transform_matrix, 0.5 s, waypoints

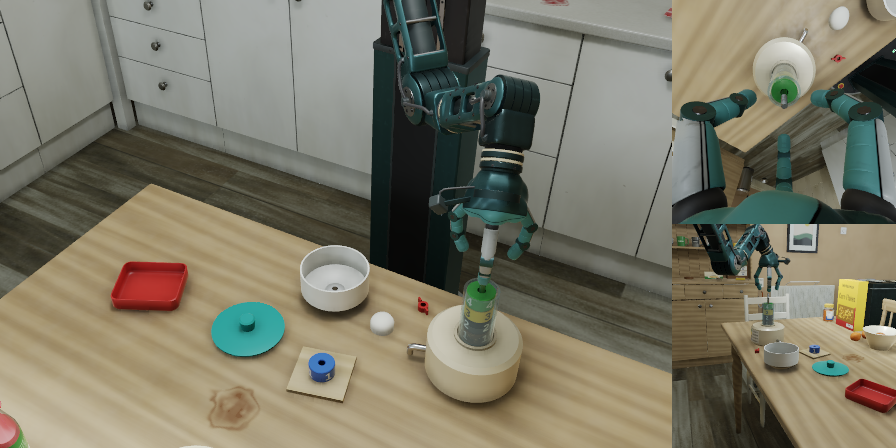R 407 383 262, 0 0 -100, -94 -34 0, 72, tips 0 -45 152, 38 22 152, -38 22 153. Camera 1231 670 1009, -64 -44 -63, -56 83 -1
matrix: 0.335 -0.942 0.000 0.407 -0.942 -0.335 0.000 0.383 0.000 0.000 -1.000 0.262; gripper: 0.072; thumb: 0.000 -0.045 0.152; index: 0.038 0.022 0.152; middle: -0.038 0.022 0.153

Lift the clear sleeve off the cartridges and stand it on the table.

matrix: 0.335 -0.942 0.000 0.407 -0.942 -0.335 0.000 0.383 0.000 0.000 -1.000 0.160
